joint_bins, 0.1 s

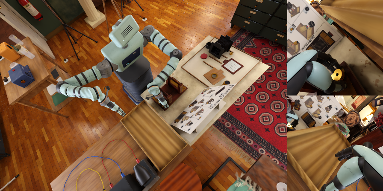R joints 111 120 -73 130 -103 74 -170, 458 -342 254, 0 0 -100, 99 17 0, 81, tips 13 -10 103, 18 89 104, 3 90 105. L joints 104 24 -85 89 80 -98 129, 578 -62 39, -1 0 -100, -100 -10 1, 31, tips 12 -18 105, 20 -61 106, 5 -61 105. Torso joints 109. Base. Camera 872 -261 1037, -43 12 -89, 63 75 -20

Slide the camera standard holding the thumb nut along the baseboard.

128 128 128 128 128 128 128 255 128 128 128 128 128 128 128 128 128 130 124 127 123 136 118 144 97 128 128 128 128 128 128 128 128 128 128 128 128 128
